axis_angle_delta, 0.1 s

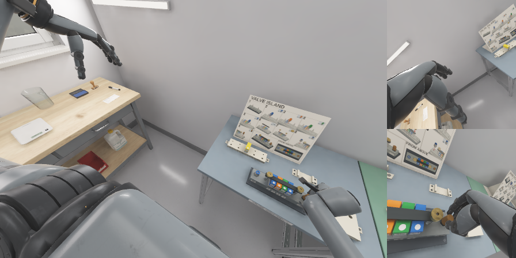R 534 -325 86, 0 1 -100, 86 -51 -1, 12, tips 16 34 123, 25 63 124, 6 61 123, -13 40 61. L 329 509 553, 0 0 -100, -100 0 0, 96, tips 17 13 122, 29 -106 123, 6 -107 125, -18 -107 121. Base. Camera 118 41 721, 58 35 -73, 51 -86 0

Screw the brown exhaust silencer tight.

right position: 0.1 0.1 0.1; rotation: -0.03 0.00 -1.00 22.5; gripper: 1.2; thumb: 0.0 -0.1 0.0; index: 0.0 0.0 0.0; middle: 0.0 0.1 0.0; ring: 0.0 0.0 0.1
left position: 0.1 0.0 0.0
base: 0.0 0.0 0.0
